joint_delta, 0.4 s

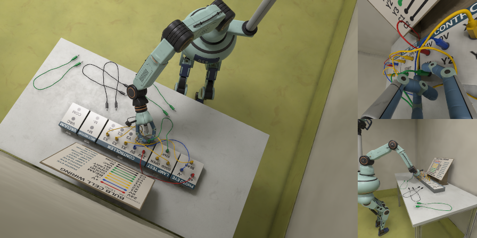R joints 40 50 92 100 55 38, 591 -274 91, 81 33 -48, -45 -17 -88, 29, tips 0 28 102, 17 10 147, -17 9 147. Torso joints 269. Base. Camera 933 -253 1531, -31 8 -95, -9 99 11

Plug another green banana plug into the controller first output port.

R501487503491499514499t500500500i500500500m500500500
